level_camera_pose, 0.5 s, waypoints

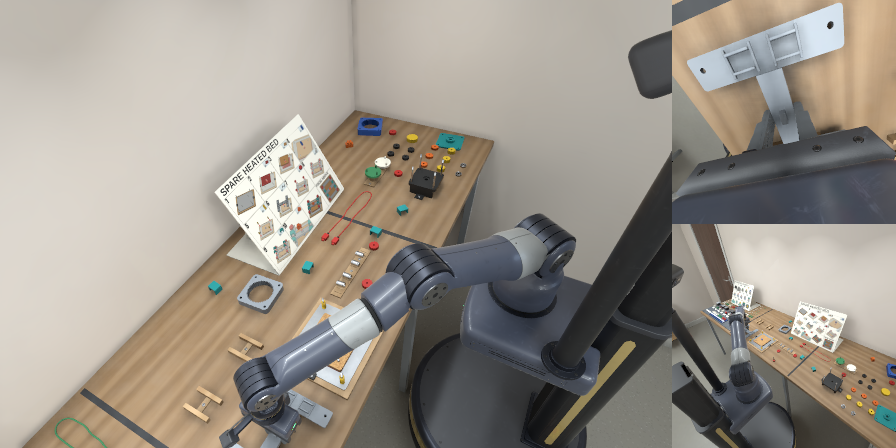R -176 908 321, -1 100 0, -87 -1 49, 30. Base. Camera 1753, -4 70 72, 100 6 0
R456727330499600500413499549030 B500500500

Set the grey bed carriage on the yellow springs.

R456721331499600500413499549000
